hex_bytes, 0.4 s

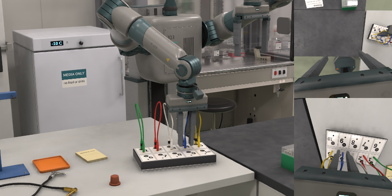R 118 517 1572, -2 99 12, -98 1 -21, 26. L 378 247 1796, 0 100 0, -83 0 -56, 128. Camera 575, -1 22 97, 100 2 0

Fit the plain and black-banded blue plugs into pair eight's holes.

7DB800826800800800CC0800800800800800800000
